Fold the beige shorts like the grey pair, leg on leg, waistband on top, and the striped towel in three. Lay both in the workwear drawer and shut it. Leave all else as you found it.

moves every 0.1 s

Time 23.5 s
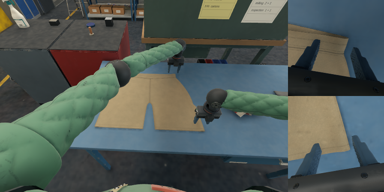C550 R579671345499600500600501496059e683578285 L554672453499600501600501496059e469595360 E500550

hold
R499499499500500500500
hold
hold
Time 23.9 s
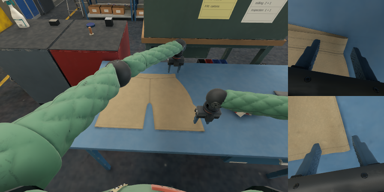C550 R579672345500600500600500496059e683578285 L554672453499600501600501496059e469595360 E500550

R499498499
hold
hold
R498497499
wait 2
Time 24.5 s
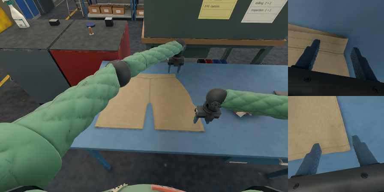C550 R579671346500600500600500496059e683578285 L554672453499600501600501496059e470595360 E500550

hold
R498504498 L498503496500500499500
R498510497 L497509494
R498513497 L496512494
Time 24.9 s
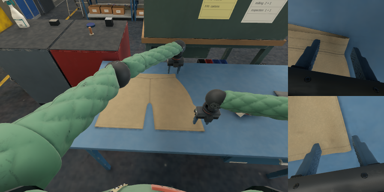C550 R579673345500600500600500496059e682580286 L554674453500600500600500496059e469597359 E500550

R498513498 L497510494499500499500
R498507499 L498505495
L498501497500500500500
hold
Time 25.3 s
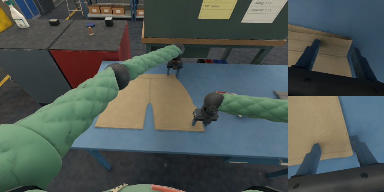C550 R578677345500600500600500496059e682581286 L553677451500600500600500496059e468599359 E500550

hold
hold
R499500499 L499499498
R499501499 L499500498
R499501499 L499501498
